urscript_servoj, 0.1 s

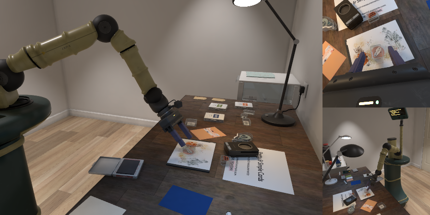R joints 54 61 -7 93 -108 21 -35, 322 -597 807, -8 -66 -75, -99 12 0, 66. Torso joints 670. Camera -503 -806 1239, 88 34 -33, 35 -94 -1
servoj([0.9354, 1.0664, -0.1218, 1.6223, -1.8933, 0.3707, -0.6080])
rq_move(102)
set_torso([0.670])

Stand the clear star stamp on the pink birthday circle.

servoj([0.9099, 0.9638, -0.1176, 1.7145, -1.8192, 0.3812, -0.6764])
rq_move(88)
